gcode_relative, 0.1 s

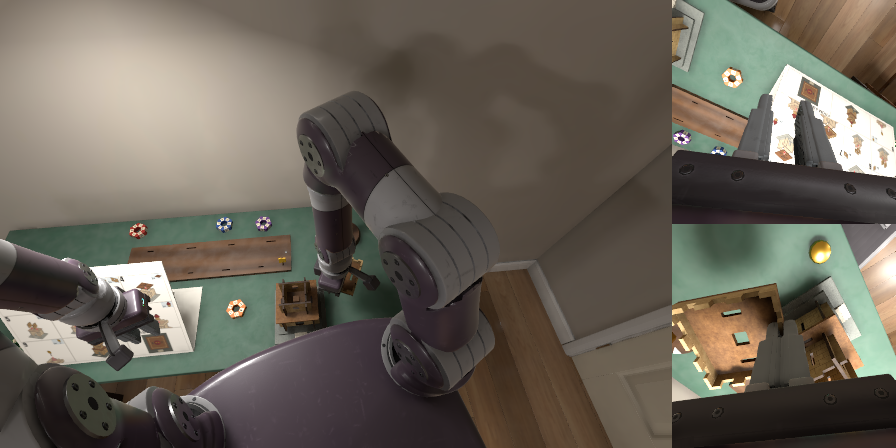R 290 -124 991, 1 -1 -100, -79 62 -1, 3. L 280 267 1121, 1 1 -100, -10 100 0, 24. Base. Camera 7 -23 1752, 51 -18 -84, -34 -94 0

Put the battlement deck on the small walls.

T1 G91 G1 X-1.9 Y18.8 Z11.2 A-0.1 B-0.1 C3.5 S0.4
